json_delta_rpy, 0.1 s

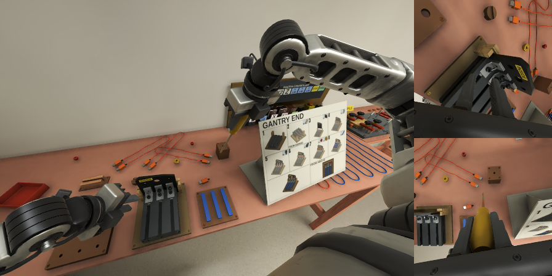R 386 -250 309, 37 0 -93, 0 -100 0, 25. L 386 98 118, 42 -36 -83, 35 -79 51, 24. Base. Camera 118 -34 536, 70 -31 -64, -41 -91 0

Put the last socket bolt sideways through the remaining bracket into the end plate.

{"right": {"grip": 0.14}, "left": {"position": {"x": -0.3, "y": 11.3, "z": -2.5}, "rotation": {"roll": -6.7, "pitch": 4.4, "yaw": 5.8}}}
